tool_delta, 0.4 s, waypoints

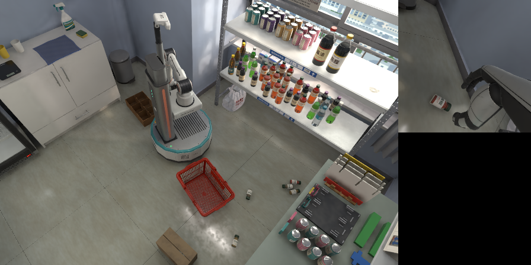R -282 2122 2122, 10 99 -12, 11 11 99, 75, tips 21 18 177, 33 115 178, 9 115 178, -14 57 94, -30 56 84. Base. Camera 2333, 0 81 59, 100 -1 0

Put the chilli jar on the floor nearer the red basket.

R526521652497500489501t500501500i500500500m500500500r500500500l501500500 B500500500
